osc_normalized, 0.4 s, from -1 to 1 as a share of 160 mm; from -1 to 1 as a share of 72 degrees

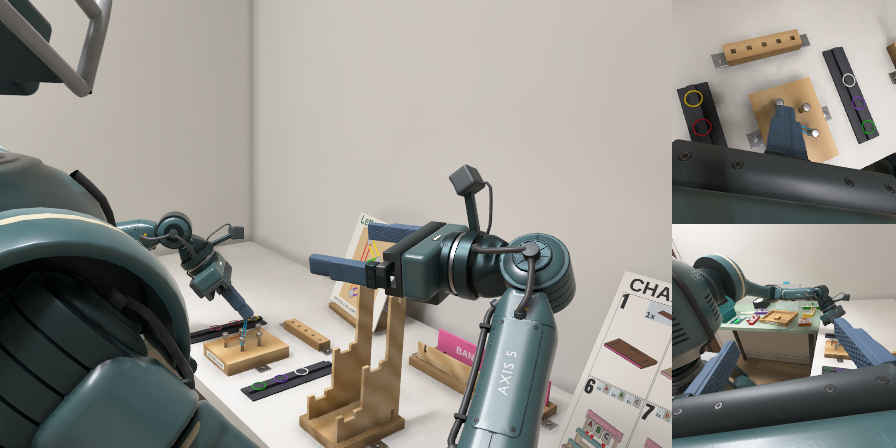R 391 -98 340, -32 95 -7, 94 32 9, 110. L 491 336 81, 53 -32 -79, -49 -87 2, 0. Base. Camera -9 -586 530, 59 77 -25, 80 -60 3

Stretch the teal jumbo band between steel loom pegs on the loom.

[0.000, 0.000, 0.000, 0.000, 0.000, 0.000, -1.00, 0.005, 0.012, 0.004, -0.006, -0.014, -0.002, 1.00, 0.000, 0.000, 0.000]
